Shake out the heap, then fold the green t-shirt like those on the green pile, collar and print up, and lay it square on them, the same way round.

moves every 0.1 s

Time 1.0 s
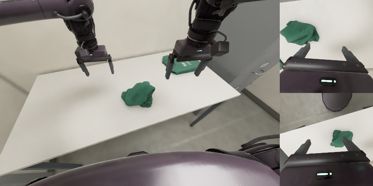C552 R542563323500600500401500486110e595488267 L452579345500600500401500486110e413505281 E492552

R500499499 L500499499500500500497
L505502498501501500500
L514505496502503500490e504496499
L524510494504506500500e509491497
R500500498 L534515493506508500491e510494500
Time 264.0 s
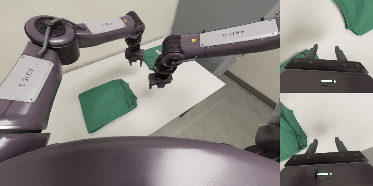C558 R524618336496598520599501515060e587518297 L493618383502598520599501487060e444534309 E500558

hold
hold
hold
hold
hold
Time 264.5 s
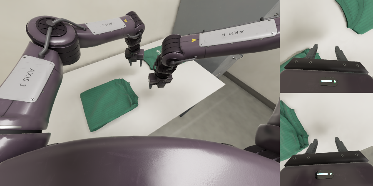C558 R525618337497598521599500515060e590518300 L494618385503598521599500487060e447534312 E500558

hold
hold
hold
hold
R495502497500500501504 L495501497500497501504
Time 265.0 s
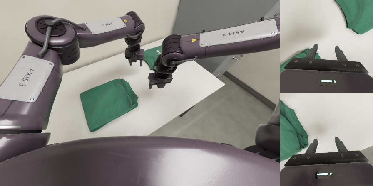C558 R525618337497598521599500515060e590518300 L493617385502598521599500488060e447534312 E500558

R490504494500499501500 L491504495500493501500
R484506490500498502500 L485506492501489502500
R479507487500498502507 L480508490501485503507
R478508487500499502500 L479508489500484503500
R478508487501499503503 L479508489500484503504
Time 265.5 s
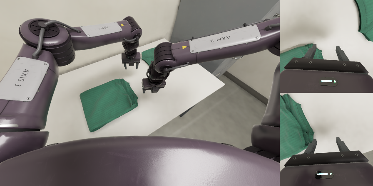C558 R515622331493598521598504517070e586521303 L484622380492598521599505513070e442535312 E500558

R478508487500498503500 L481508490501484503500e496502500
R479508487500498503503 L481508490501485503500e499499500
R479508487500498503500 L480508490500485503500e500497499
R478508486500498503503 L480508489500484503505e500498499
R478508487501498503500 L480508489501484503500e499501500
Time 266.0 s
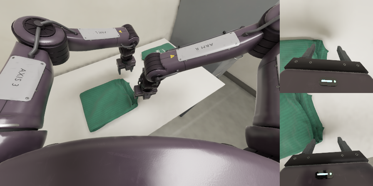C558 R503627324486597520597509521076e579525307 L474627375481597518590510542075e439534312 E500558

R479508487501498503500 L480508489500484503503
R479508487500498503500 L481508489500484503500e502505501
R480508488500499502504 L482508489501485503500e501501500
R484506490500499502500 L485506491500488502500e501501500
R488504492 L489504493500492502500
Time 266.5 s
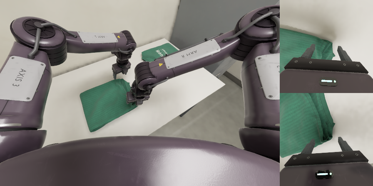C558 R493631319482596520596513524080e571529310 L464631370473595512575513565078e438535312 E500558

R494502495 L494502496500496501500
L499500498500499500505
hold
hold
hold
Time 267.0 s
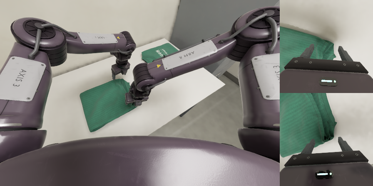C558 R492632318481596520596514524080e569529311 L463632370472595512574514566083e437535312 E500558

L500499498500500500496
hold
hold
L500499499500500500507
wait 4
R501499499 L501499499
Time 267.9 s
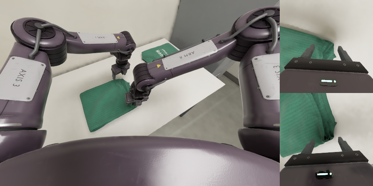C558 R492632318481596520596514524080e569529311 L463631370472595511574514566080e438535312 E500558

hold
hold
hold
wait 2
R500503500 L500503499
R499507501 L500507498
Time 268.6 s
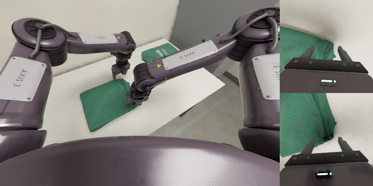C558 R492632318481596520596514524080e570530311 L464632370472595511574514566080e438536312 E500558

R499511501 L501510498
R499513501 L501513498
R499514500e496506502 L500514498
R500515500 L500514498
R500515500 L500514499
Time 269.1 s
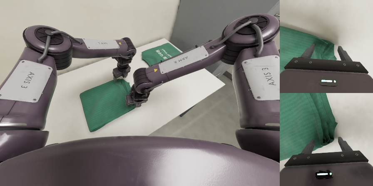C558 R492640319482596520596513524080e567534312 L464639369472595511574514566080e439540313 E500558

R500514499 L500514499
R500511499 L500511499
R500508499 L500508498
hold
L500500499
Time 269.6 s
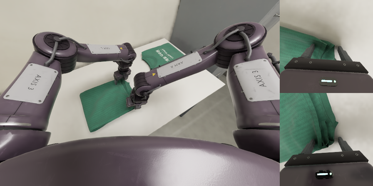C558 R491645319481596520596514524080e566537312 L464645369472595511574514566080e440543313 E500558

R501500499
hold
hold
R500499499
R499499499500500500492 L499500498500500500492
R497500498 L498500497
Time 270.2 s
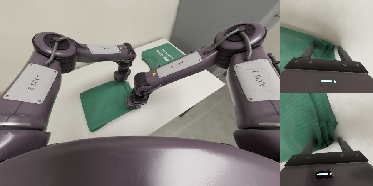C558 R491645319481596520596514524080e566537313 L464645369472595512574514566081e440543313 E500558

R496501498500500500484 L497500495500500500484
R495500498 L496501495
R496500498500500500492 L496500496500500500488
R496501498 L496500496
R496501498500500500492 L497500496500500500491
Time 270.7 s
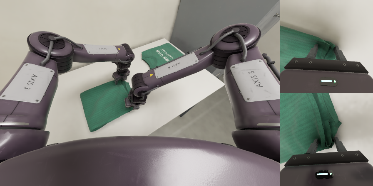C558 R489646319481596520596514524050e564538313 L462645368472595511574514566050e437543313 E500558

R496500498 L497501496
R496501498501500500492 L497501496500500500492
R496501498 L496501496
R496501498500500500490 L497501496500500500492
R496501498 L496501496
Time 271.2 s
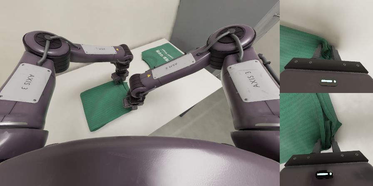C558 R486646318480596520596514524031e562539313 L460645366472595511574514566032e435543313 E500558

R497501499500500499493 L497501496500500500491
R496501498 L496501496
R497501498500500499490 L497501496501500500491
R496501498 L496501496
R496502498500500500491 L497501496500500500492
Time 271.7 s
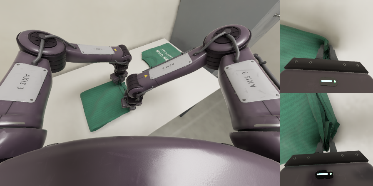C558 R484645318481596520596514524012e559539314 L458645365471595512574514566012e433542312 E500558

R496501498 L496501496
L497501497
R499502498
L499501498
hold
R500502499500500500495 L499501499500500500494
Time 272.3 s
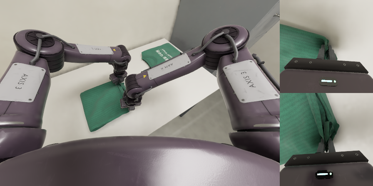C558 R483645317481596521596514524010e558539313 L458645364471595512574514566011e431541312 E500558

L499501499500500500494
L499501498500499500494
hold
L499502499500500500495
L499502499500500500495
L499501499500500500495
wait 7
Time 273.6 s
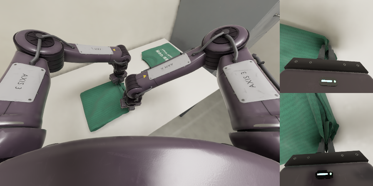C558 R483645317481596521596514524009e558539314 L458645364471595512573514566009e431541312 E500558

R501497499500499499500 L499496499501501499500
R501490498500499498500 L499490499502501499500
R500483498501499496500 L499483499503501498500
R499478498501498496500 L499477499503502497500
R499475497501497496500e493481497 L499474499504502497500e487483494
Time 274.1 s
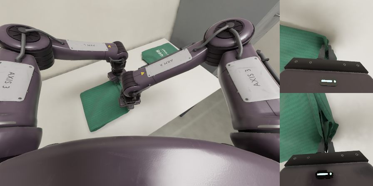C558 R483638317485597521596509527008e557535312 L457638363475596516575509565009e426537310 E500558

R500475498502498495500 L500475498504502498500
R501475498502498495500 L500475499504502498500
R501476498501498496500 L500476500503502497500
R501480499501498497500 L500480499503502498500
R500486498500499497500 L500486499502502499500
